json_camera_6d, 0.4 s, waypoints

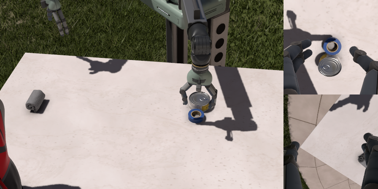R -374 -308 1875, 6 74 67, 56 53 -64, 126, tips 0 -75 146, 12 74 147, -12 74 147. L 211 30 1590, 3 81 59, -98 -9 18, 77, tips 0 48 145, 12 -47 147, -12 -47 146. Camera 2118, -6 -74 -66
{"right": {"position": [-0.374, -0.308, 1.875], "rotation": [0.828, -0.410, 0.383, 0.558, 0.528, -0.640], "gripper": 0.126, "thumb": [0.000, -0.075, 0.146], "index": [0.012, 0.074, 0.147], "middle": [-0.012, 0.074, 0.147]}, "left": {"position": [0.211, 0.030, 1.590], "rotation": [-0.201, 0.579, -0.790, -0.979, -0.092, 0.182], "gripper": 0.077, "thumb": [0.000, 0.048, 0.145], "index": [0.012, -0.047, 0.147], "middle": [-0.012, -0.047, 0.146]}}

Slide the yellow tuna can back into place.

{"right": {"position": [-0.374, -0.308, 1.875], "rotation": [0.828, -0.410, 0.383, 0.558, 0.528, -0.641], "gripper": 0.126, "thumb": [0.000, -0.075, 0.146], "index": [0.012, 0.074, 0.147], "middle": [-0.012, 0.074, 0.147]}, "left": {"position": [0.208, -0.030, 1.593], "rotation": [-0.201, 0.581, -0.788, -0.979, -0.092, 0.182], "gripper": 0.078, "thumb": [0.000, 0.048, 0.145], "index": [0.012, -0.047, 0.147], "middle": [-0.012, -0.047, 0.146]}}
